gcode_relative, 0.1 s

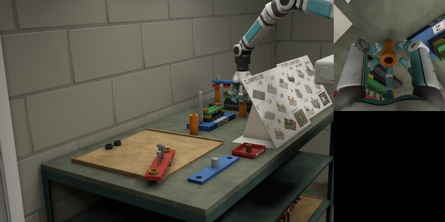R 668 -300 86, 0 0 -100, 100 0 0, 51, tips 0 -33 147, 32 -11 147, 20 27 147, -19 27 147, -32 -11 147. Base. Camera -247 1588 544, 58 -78 -23, -81 -58 -4

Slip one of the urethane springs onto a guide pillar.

G91 G1 X0.0 Y0.0 Z0.0 A0.0 B0.0 C0.0 S32.5
M100 (thumb) 0.0 3.8 0.0
M100 (index) -2.4 1.1 0.0
M100 (middle) -2.4 -2.6 -1.0
M100 (ring) 2.3 -2.4 0.0
M100 (little) 2.6 0.3 -1.0
